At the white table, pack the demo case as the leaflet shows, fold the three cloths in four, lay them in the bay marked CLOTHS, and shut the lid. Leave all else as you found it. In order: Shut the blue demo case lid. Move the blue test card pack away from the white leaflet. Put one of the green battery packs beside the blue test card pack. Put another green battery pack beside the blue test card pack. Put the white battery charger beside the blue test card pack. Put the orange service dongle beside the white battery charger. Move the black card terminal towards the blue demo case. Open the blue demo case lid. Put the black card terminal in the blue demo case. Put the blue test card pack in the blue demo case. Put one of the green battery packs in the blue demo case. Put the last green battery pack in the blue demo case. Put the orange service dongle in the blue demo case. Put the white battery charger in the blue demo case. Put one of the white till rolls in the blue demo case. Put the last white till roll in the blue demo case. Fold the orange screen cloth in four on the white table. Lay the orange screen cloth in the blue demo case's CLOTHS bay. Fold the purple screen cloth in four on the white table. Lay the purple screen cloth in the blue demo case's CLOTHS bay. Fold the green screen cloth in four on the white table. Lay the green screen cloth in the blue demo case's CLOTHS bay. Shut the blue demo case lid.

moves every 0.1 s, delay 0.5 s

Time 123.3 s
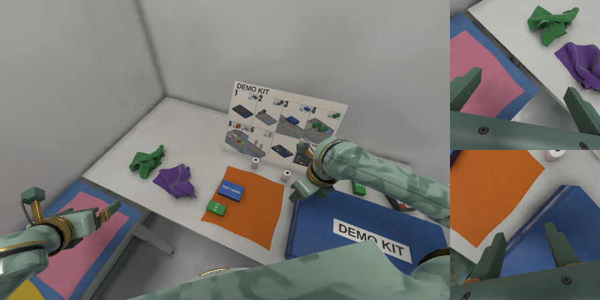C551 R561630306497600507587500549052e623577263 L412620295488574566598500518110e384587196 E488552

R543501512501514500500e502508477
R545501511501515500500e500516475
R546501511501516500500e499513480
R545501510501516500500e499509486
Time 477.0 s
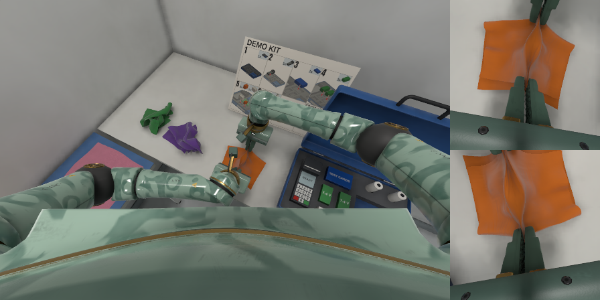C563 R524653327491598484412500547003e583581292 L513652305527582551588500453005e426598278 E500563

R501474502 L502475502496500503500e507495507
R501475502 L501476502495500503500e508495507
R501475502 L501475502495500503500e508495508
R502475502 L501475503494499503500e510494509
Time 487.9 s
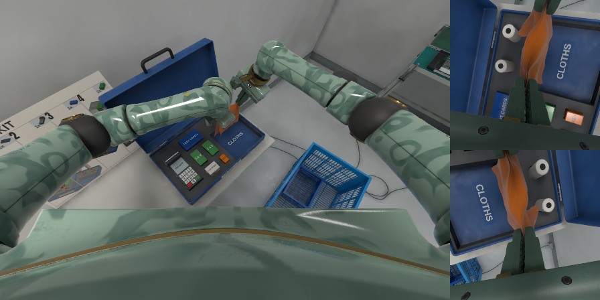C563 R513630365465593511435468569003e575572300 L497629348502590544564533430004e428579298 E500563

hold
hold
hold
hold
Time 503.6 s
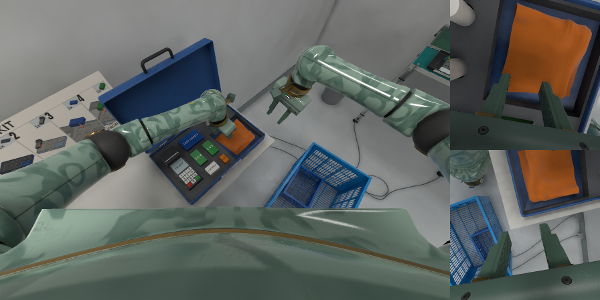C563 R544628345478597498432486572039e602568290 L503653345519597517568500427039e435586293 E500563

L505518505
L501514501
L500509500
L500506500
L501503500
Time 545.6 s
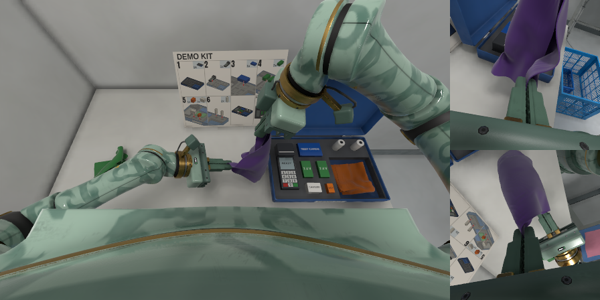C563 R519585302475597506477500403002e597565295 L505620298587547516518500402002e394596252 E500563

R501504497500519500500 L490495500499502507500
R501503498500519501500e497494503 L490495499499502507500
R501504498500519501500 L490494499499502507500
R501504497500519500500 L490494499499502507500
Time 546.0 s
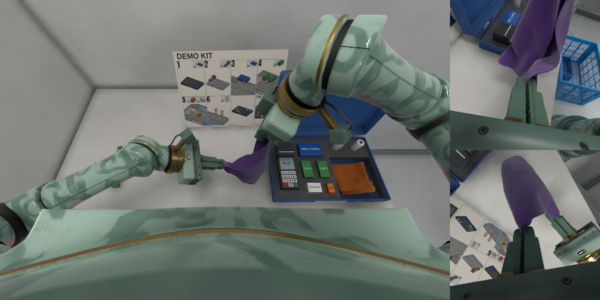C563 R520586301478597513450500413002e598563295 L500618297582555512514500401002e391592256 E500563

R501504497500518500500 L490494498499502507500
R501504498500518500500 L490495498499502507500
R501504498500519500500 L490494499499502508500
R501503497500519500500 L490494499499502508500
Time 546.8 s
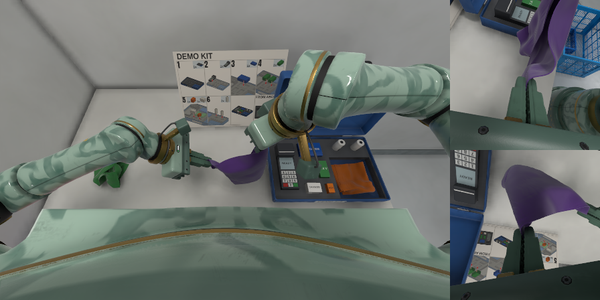C563 R521590299489597524410500455002e596556300 L490614297569572506509500400002e386584265 E500563

R501504497501519500500 L493494498499502508500
R501503498501519500500 L493493499499502508500
R501503498501519500500 L492494499500502507500
R501503497501519500500e487488506 L492494498500502507500
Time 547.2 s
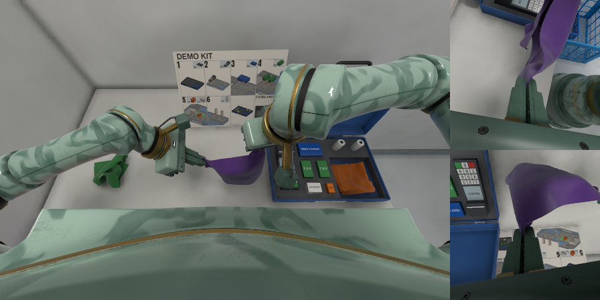C563 R521592298496596527401501483002e593551303 L486612297560580503506500400002e386580270 E500563

R501503497502519500500 L493494499499502507500
R501503497502519499500 L495495499499501507500
R501503498501518499500 L496495499500501507500
R501503498501518499500 L496495498500502506500
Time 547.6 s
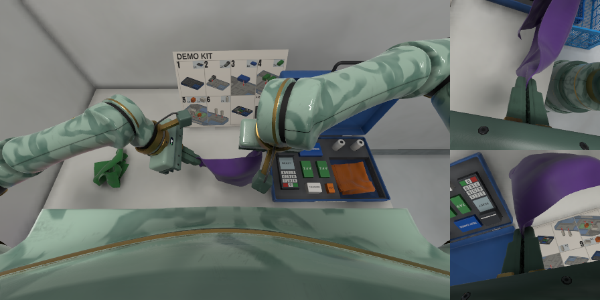C563 R522594297504596529401500513002e588544306 L483609296551586502504500400002e387576275 E500563

R501502498502519499500e485489503 L496494499500501506500
R501502498502519499500 L495494499500501506500
R501503497501519499500 L495495499500501506500
R501503498501519499500 L496495499499501506500
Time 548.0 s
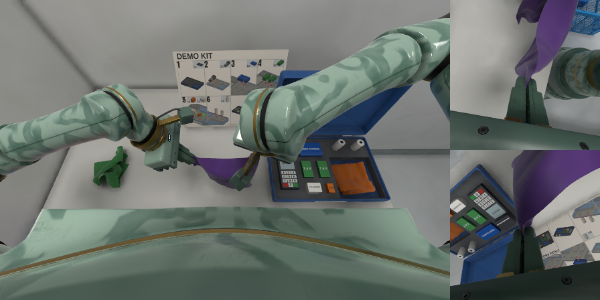C563 R522596296514595529409501542002e581538309 L479607296541591501502500400002e388572280 E500563

R501502497501519499500 L496495499500501506500
R501502498501518499500 L497496499500501506500e507494510
R502502498501518499500 L498496499500501506500e507495510
R502502498501519499500 L498496499500500505500
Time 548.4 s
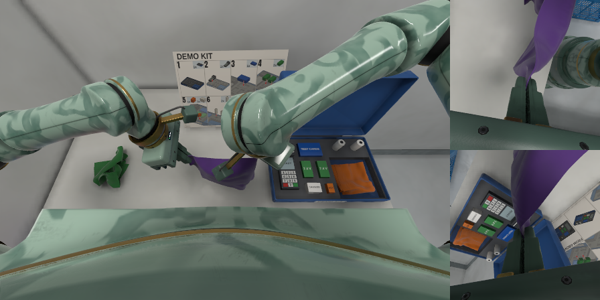C563 R523597296524594526425501566002e575533310 L477604295532595500500500400002e390568285 E500563

R502502499500519499500e496497500 L498497499500500505500
R501501499500518498500 L498496499500500505500
R502501499500519498500 L498496499500500505500
R502501498500518499500 L498496500500500504500
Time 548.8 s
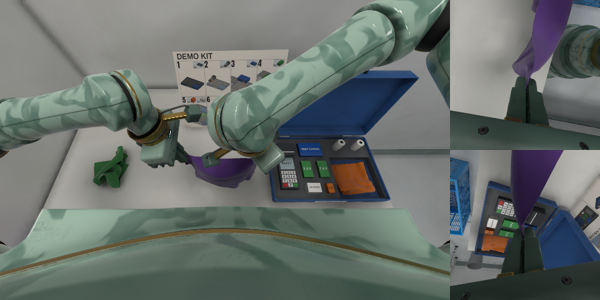C563 R523598295532593520447500585002e570528311 L476603295523597500499500400002e392564290 E500563

R501502498501516499500 L499497499499500504500
R501501499501512499500 L499498499500501503500
R500501499500508500500e501502500 L499498499500501502500
R500500499500504500500
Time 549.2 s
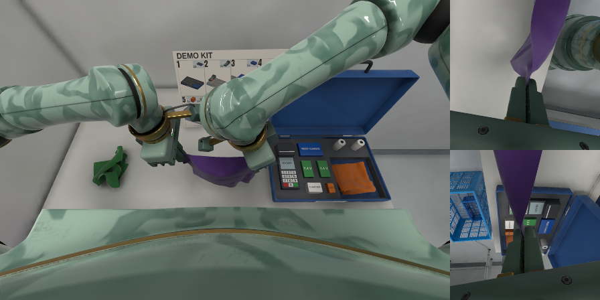C563 R524599294539591510474500597002e568525311 L475600294515599500499500400002e395560294 E500563

hold
hold
hold
hold
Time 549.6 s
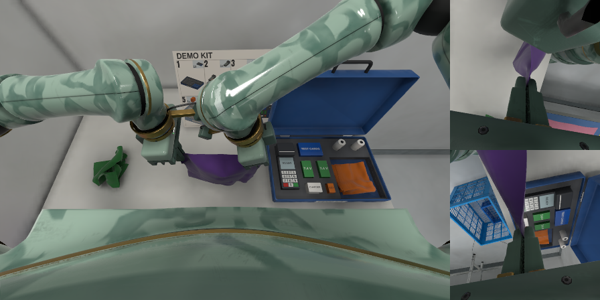C563 R525599294542591501498500600002e567523311 L474599294509600500498500400002e397557297 E500563

hold
hold
hold
L500500500
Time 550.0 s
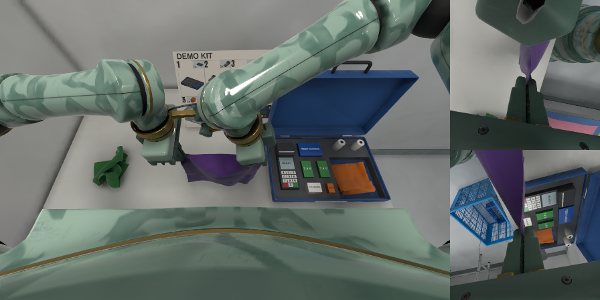C563 R525600294542591500502500600002e567524311 L474600294509600500498500400002e397557297 E500563

hold
hold
hold
hold
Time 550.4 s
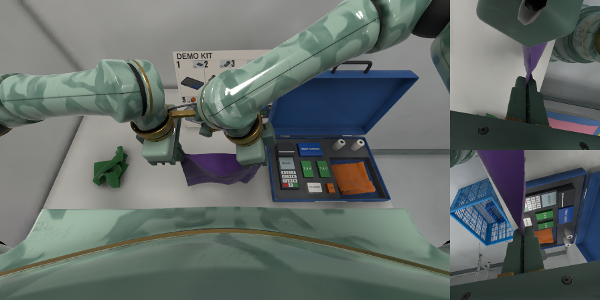C563 R525600294542591500501500600002e567524311 L474599294509600500498500400002e397557297 E500563

hold
hold
R501501498498500500500 L500501498498500501500
R502503496495500500500 L499502495496500503500
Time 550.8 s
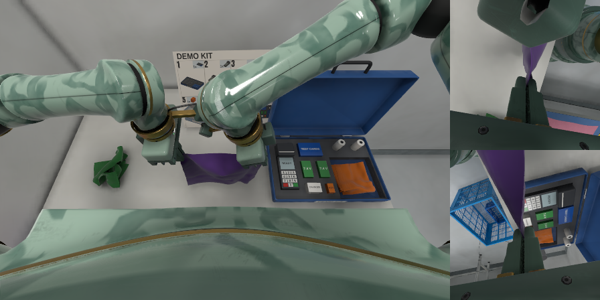C563 R525600294542591500501500600002e567524311 L474600294509600500498500400002e397557297 E500563

R504505493492500501500 L498505492492500504500
R506508490490500502500 L498508490489500505500
R505511489489501503500 L498511490489501505500
R504512490489501503500 L497512490489501503500
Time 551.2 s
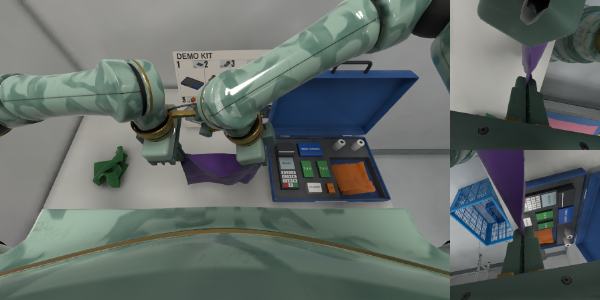C563 R525600294542591499501500600002e567524311 L474600294509600499498499400002e397557297 E500563

R503509492491500502500 L498509492492500501500
R501505495495500501500 L498505495495500500500
R500502498 L499503498
L500501499
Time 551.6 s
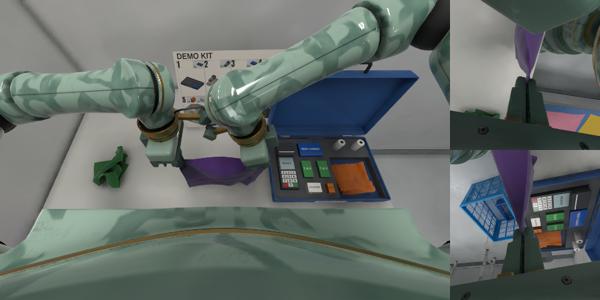C563 R527603290540591488501513599002e571528311 L473603291502599487499487401002e399556299 E500563

hold
hold
hold
hold
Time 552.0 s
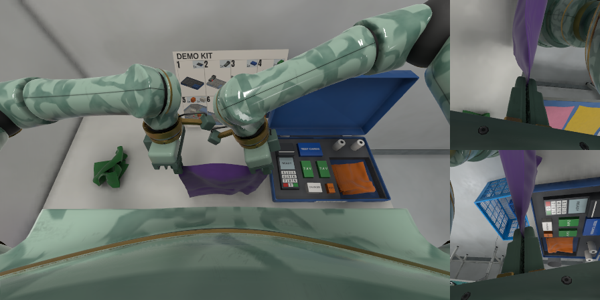C563 R527606287537590477501524597002e575534310 L472606288500597476498476403002e400559298 E500563

hold
hold
R500500499
hold
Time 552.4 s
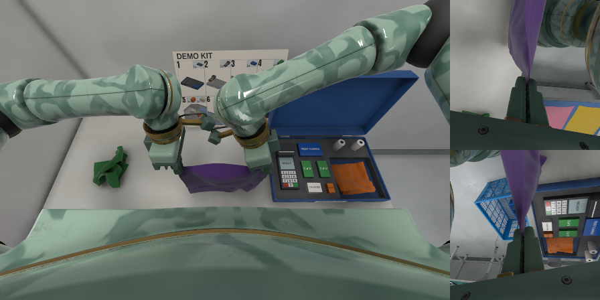C563 R527607287537590477501524597002e575534310 L472606288500597476498476403002e400559298 E500563

hold
R500499500 L499499500
R501498499 L498497499
R501496499501500500500 L497495498501500500500
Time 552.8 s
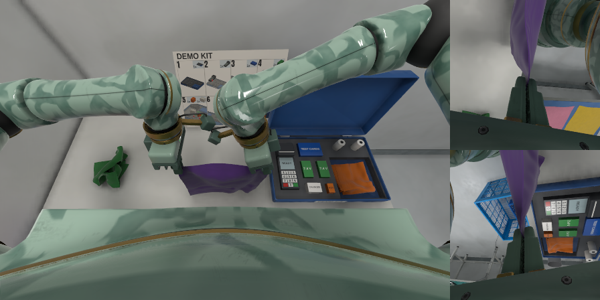C563 R527607287537590478501524597002e575534310 L472606288500597476498476403002e400559298 E500563

R501494498 L496494498
R501493498501500500500 L496494498501500500500
R501493498502500500500 L496494498502500500500
R501495498 L497495498
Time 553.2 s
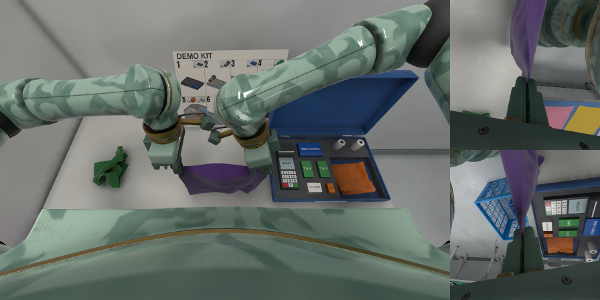C563 R527606287537590478501524597002e575534310 L472606288500597476498476403002e399559298 E500563

R501497499 L498497499
hold
hold
R500500499
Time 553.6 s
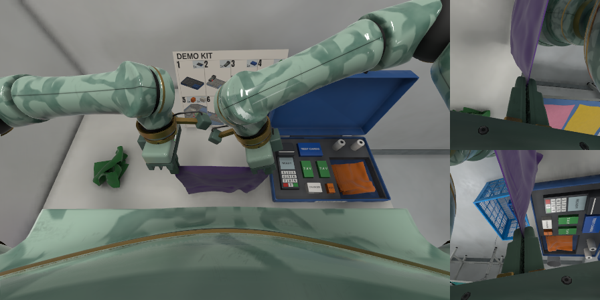C563 R528604287537590479501522598002e575532310 L470604288500598478498478402002e398557298 E500563

hold
hold
L500499499
hold
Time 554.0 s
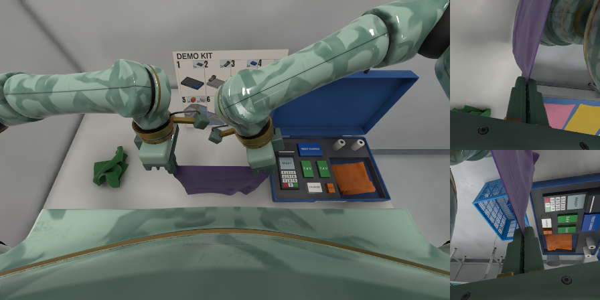C563 R528603287537591480501521598002e575530310 L469603287500598479498479402002e397556297 E500563

hold
hold
hold
hold
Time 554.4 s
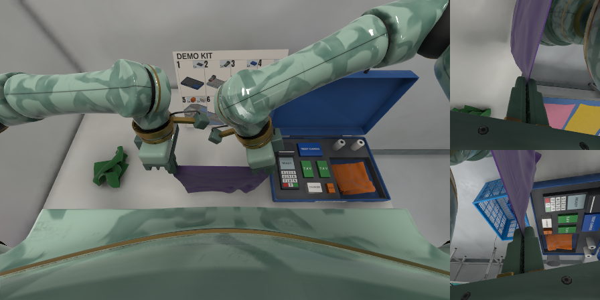C563 R528603286537591480501521598002e575530310 L469603287500598479499479402002e397556297 E500563

hold
R501499499500500498500e496503500
R501499499500499496500e491500501 L499500499
R500500498500498492500e482493503 L499499498
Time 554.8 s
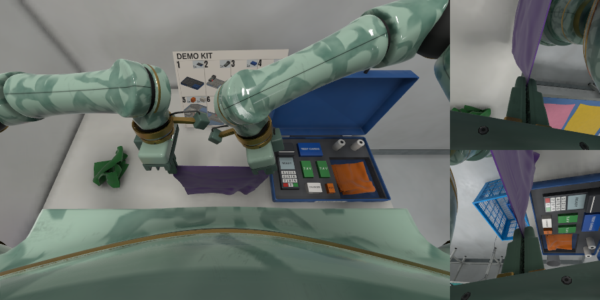C563 R528603286537591480501521598002e575530310 L469603287500598479498479402002e397556298 E500563

R500499498500498488500 L499499497
R500498497500497487500 L499499497
R501499497501497488500 L499499497
R501499498501498490500
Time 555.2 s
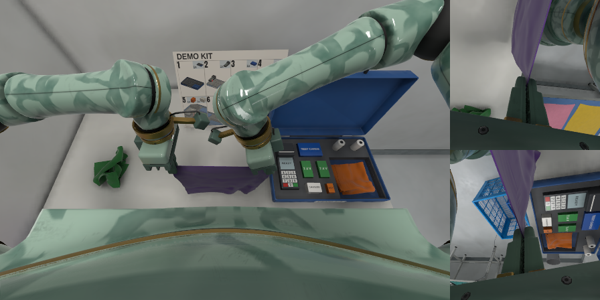C563 R528603286539590480502521598002e575531310 L469603287500598479498479402002e397556297 E500563

R501499498500499494500 L500499498
R501500499
R501500500500500499500
hold
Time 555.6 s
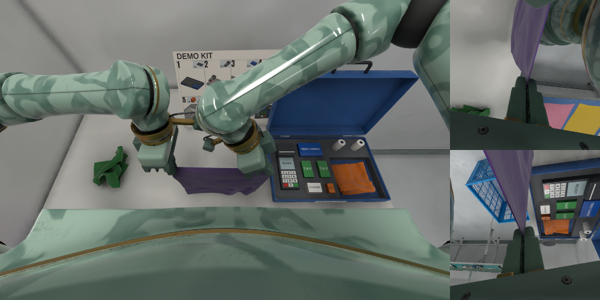C563 R528602285553583481501521598002e564527311 L469602286500598479499479402002e397555297 E500563

R500500499
hold
hold
R501502502499500501500 L500502502
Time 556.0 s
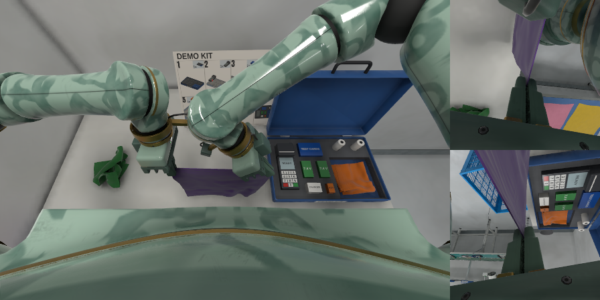C563 R528602285561577483502520598002e557526311 L469602286500598479498479402002e397555297 E500563

R501504505499500502500 L500504505499500500500e501508497
R501508508498501504500 L500508508498500500500e501509497
R501511512498501506500 L500511512498500500500e502507498
R501512515498501506500 L500512515e502507498
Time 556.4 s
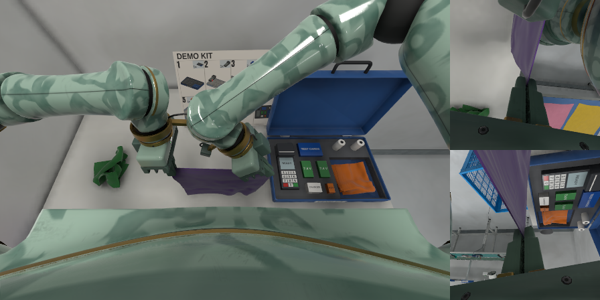C563 R528602285561577483502520598002e556526311 L469602286500598479498479402002e397555297 E500563

R501512518499502506500 L500511517499500501500e503507499
R501511519500501505500 L499511518
R501510519500501504500e513515499 L500510519
R500510519500501504500 L500509520
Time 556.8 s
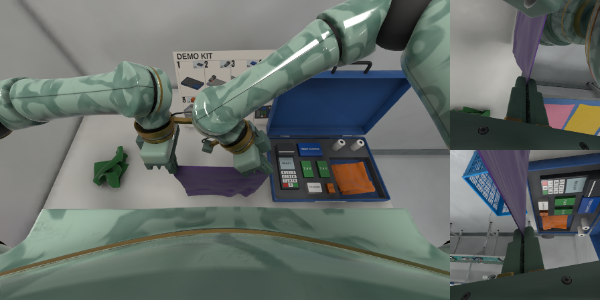C563 R528605288557580480502523597002e560528312 L469605289500597477499477403002e397558297 E500563

R501511520501501504500 L499509520
R501509520502500503500 L499509519501500500500
R501509520502500502500 L500509520502500500500
R501509520502501502500 L500509520502500500500
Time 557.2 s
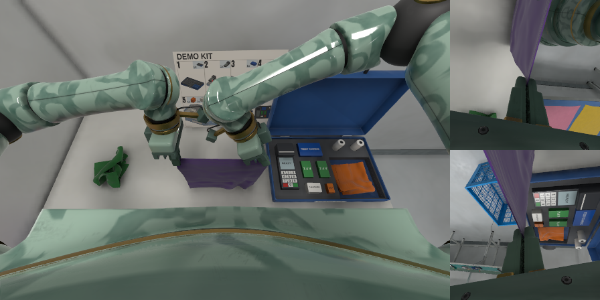C563 R529610296550584478501524597002e567534312 L469610296499597475499475403002e398561296 E500563

R501509520 L499509520502500500500
R501509520502500502500 L499508520502500500500
R501509520502500502500 L499508520502500500500
R501509520503500501500 L499509520503500500500
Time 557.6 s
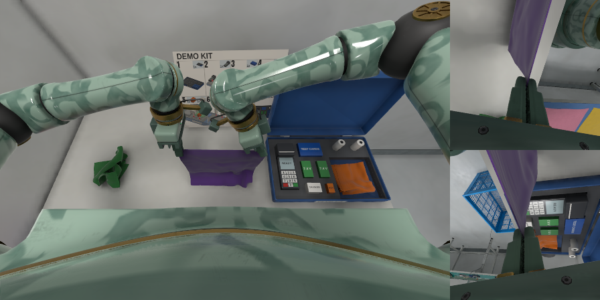C563 R528614303546586478501524597002e571540311 L469614304499597475499475403002e400563296 E500563

R501510520503500500500 L499509520504500500500e507509499
R501510520503500500500 L499509520504500500500
R501509520504500500500 L499510520504500501500
R501511519505500500500 L499511518504500501500
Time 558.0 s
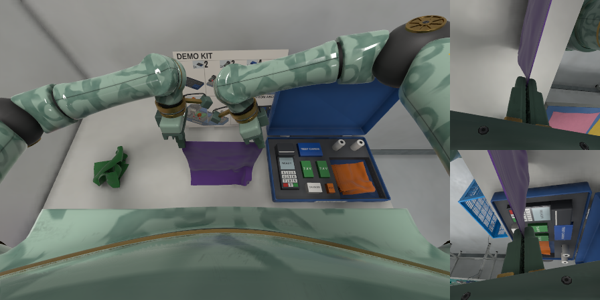C563 R529619313543588480502522598002e572543310 L470619314500598478499478402002e403565297 E500563

R501513516505499500500 L499512516505500500500
R501516511506499500500 L499515512506500500500
R501518506508500500500 L499518506507501500500
R501519502508500499500 L499518501508501500500
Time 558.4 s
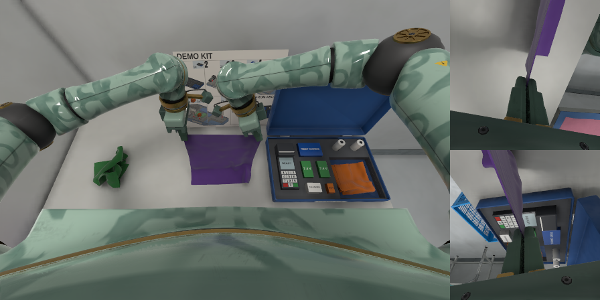C563 R529623322542589483502518598002e570547310 L470623323500598482499482402002e406569297 E500563

R501518498507500499500e501513496 L499517498508500501500
R501513497505500500500e503512496 L499513497506500501500
R501508498504500500500 L499508498503500500500
L499503499502500500500
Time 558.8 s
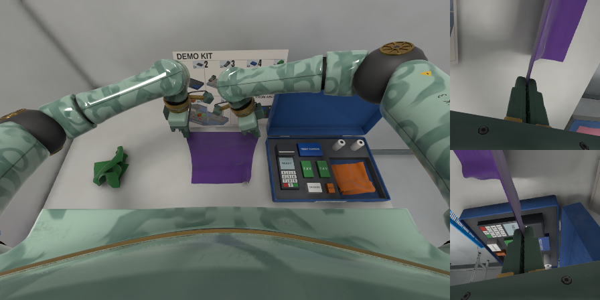C563 R529629328542590489501512599002e569552309 L470629329500599488499488401002e408572296 E500563

hold
L499500500
hold
R502500500
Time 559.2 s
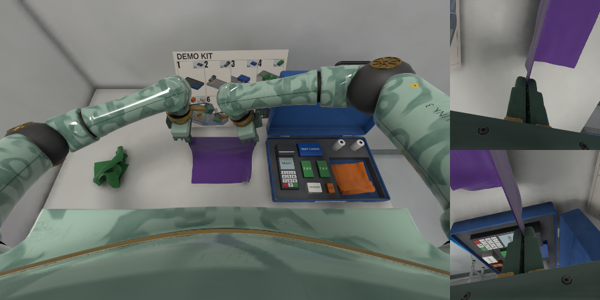C563 R529636328542591498502501600002e569557308 L470636328500600498498498400002e408577292 E500563

hold
hold
hold
R501502499501500500500 L499502498501500500500
R501505497503500501500 L499505497503500500500
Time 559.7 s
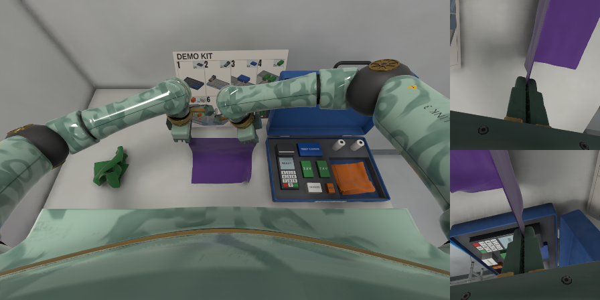C563 R529637327542591499502500600002e569558308 L470637328500600499498499400002e407578291 E500563

R501510494505500502500 L500510494506500501500
R500515491507500503500 L500514491507500501500
R500517489509500504500 L500517489508499500500
R500517488509499504500 L500517489509500500500
R501518487509499503500 L500517488510500500500
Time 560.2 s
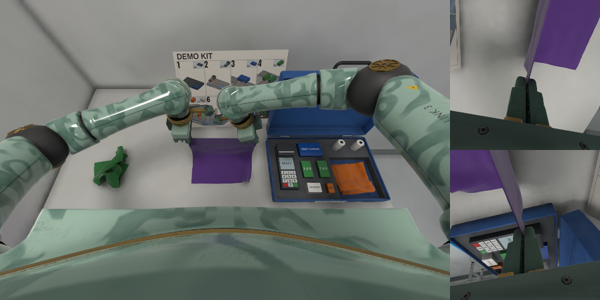C563 R529638327542591500502500600002e569558307 L470638328500600500498500400002e407578291 E500563

R501517488509500503500 L500517488510500500500
R500517487510500503500 L500517487510500500500
R500517486510499503500 L500516486510500500500
R501516486510499503500 L500515486510500500500
